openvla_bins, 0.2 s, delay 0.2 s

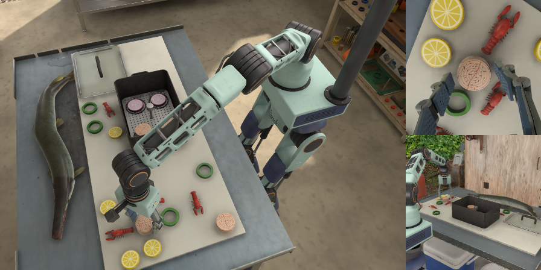R -168 250 940, -3 62 78, -89 -37 26, 71. Base. Camera 957, 1 -59 -81

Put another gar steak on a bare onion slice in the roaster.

128 128 129 128 128 128 96 128 128 128
